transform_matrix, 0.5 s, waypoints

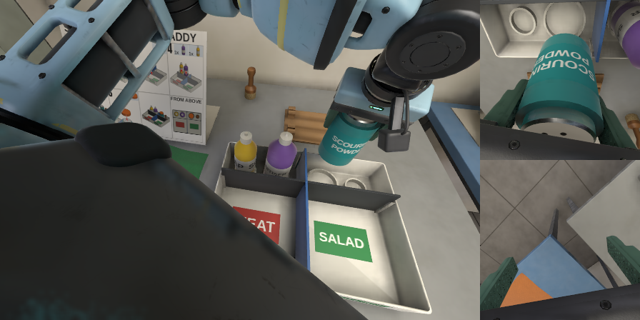R 407 -433 1086, 0 0 -100, 0 100 0, 110. L 523 53 1014, 34 9 -94, -26 97 0, 73. Base. Head 40 54. Camera 177 47 1278, 44 38 -81, 65 -76 0
right matrix: -1.000 0.000 -0.001 0.407 0.000 1.000 0.000 -0.433 0.001 0.000 -1.000 1.086; gripper: 0.110
left matrix: -0.904 -0.260 0.339 0.523 -0.244 0.966 0.089 0.053 -0.351 -0.002 -0.936 1.014; gripper: 0.073
base: 0.000 0.000 0.000
head: 0.701 0.950

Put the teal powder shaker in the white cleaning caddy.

right matrix: -1.000 0.000 0.000 0.407 0.000 1.000 0.000 -0.433 0.000 0.000 -1.000 1.087
left matrix: -0.911 -0.251 0.327 0.510 -0.236 0.968 0.085 0.039 -0.337 0.000 -0.941 0.930; gripper: 0.063
